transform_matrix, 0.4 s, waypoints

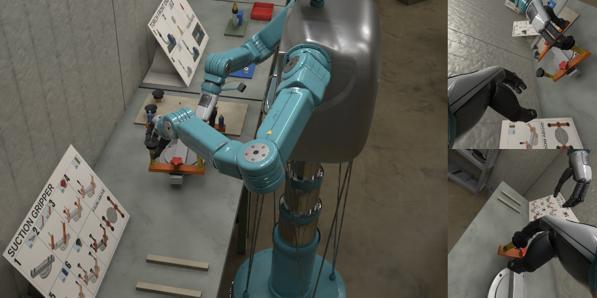R 321 59 1021, 1 5 -100, 32 95 5, 57, tips 15 10 124, 24 83 125, 7 82 125. L 428 260 1122, 42 2 -91, -36 92 -15, 52, tips 16 -13 125, 24 -80 125, 6 -80 125. Base. Camera 20 1511 2167, 13 -77 -63, -99 -17 1
right matrix: -0.948 0.319 0.011 0.321 0.320 0.946 0.046 0.059 0.004 0.047 -0.999 1.021; gripper: 0.057; thumb: 0.015 0.010 0.124; index: 0.024 0.083 0.125; middle: 0.007 0.082 0.125
left matrix: -0.832 -0.356 0.425 0.428 -0.385 0.923 0.018 0.260 -0.398 -0.148 -0.905 1.122; gripper: 0.052; thumb: 0.016 -0.013 0.125; index: 0.024 -0.080 0.125; middle: 0.006 -0.080 0.125
base: 0.000 0.000 0.000

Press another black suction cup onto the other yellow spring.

right matrix: -0.944 0.329 -0.003 0.322 0.329 0.944 0.007 0.058 0.005 0.006 -1.000 1.035; gripper: 0.068; thumb: 0.015 0.006 0.124; index: 0.024 0.088 0.125; middle: 0.006 0.091 0.126
left matrix: -0.833 -0.356 0.424 0.429 -0.386 0.923 0.018 0.260 -0.397 -0.149 -0.906 1.122; thumb: 0.015 -0.014 0.125; index: 0.024 -0.081 0.125
